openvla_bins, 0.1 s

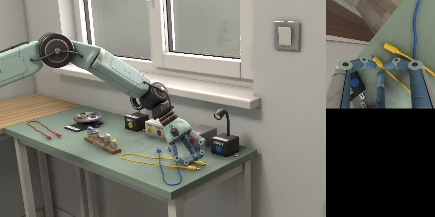R 108 168 1543, 55 83 -7, -66 49 57, 20, tips 0 -19 133, 15 8 133, -15 9 133. Base. Camera 601, -6 -96 -27

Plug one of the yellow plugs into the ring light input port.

128 130 128 128 128 128 21 128 129 128 127 127 128 129 128 128 128 128 128
